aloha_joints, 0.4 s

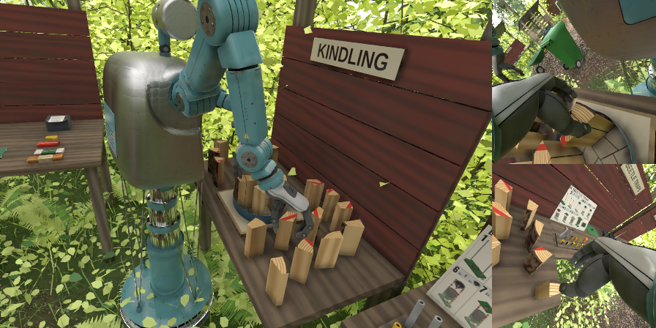R joints 14 140 -88 133 150 25 -9, 140 -593 1033, 0 0 -100, 62 -78 0, 45, tips 15 17 124, 22 77 126, 4 77 126. L joints 73 -14 -90 75 98 -66 -55, 255 -199 977, 0 -1 -100, 75 67 0, 62, tips 15 -8 124, 21 -85 126, 4 -85 126. Torso joints 386. Base. Camera -283 -961 1487, 53 72 -46, 83 -56 8
[1.273, -0.244, -1.569, 1.316, 1.719, -1.155, -0.966, 0.65, 0.015, -0.008, 0.124, 0.021, -0.085, 0.126, 0.004, -0.085, 0.126, 0.237, 2.448, -1.542, 2.319, 2.613, 0.432, -0.152, 0.47, 0.015, 0.017, 0.124, 0.022, 0.077, 0.126, 0.004, 0.077, 0.126, 0.386, 0.000, 0.000, 0.000]

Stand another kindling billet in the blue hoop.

[1.272, -0.247, -1.569, 1.311, 1.719, -1.156, -0.969, 0.64, 0.015, -0.008, 0.124, 0.021, -0.085, 0.126, 0.004, -0.085, 0.126, 0.236, 2.446, -1.540, 2.316, 2.614, 0.431, -0.152, 0.47, 0.015, 0.016, 0.124, 0.022, 0.077, 0.126, 0.004, 0.077, 0.126, 0.386, -0.042, 0.012, 0.171]
